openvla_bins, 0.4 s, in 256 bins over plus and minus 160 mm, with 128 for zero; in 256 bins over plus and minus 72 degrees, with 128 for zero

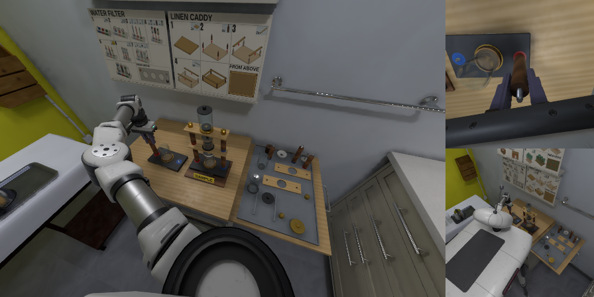R -383 -38 786, 0 68 73, -98 -13 12, 24. Base. Head 4 47. Camera 673, 0 -68 -73

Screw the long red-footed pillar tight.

128 129 129 128 150 152 47 128 128 128 128 128
